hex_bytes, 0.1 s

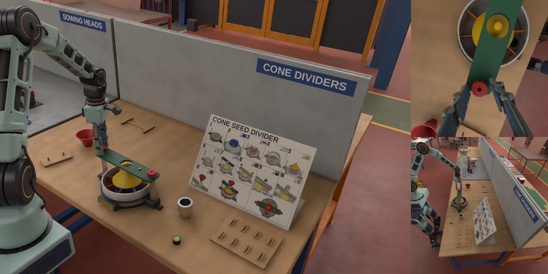R -360 704 1072, 0 100 0, -4 0 -100, 44. Base. Camera 1714, 3 52 86, 100 -5 0

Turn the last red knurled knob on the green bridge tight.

7FC7FE7FD7F880D561AEA800800800
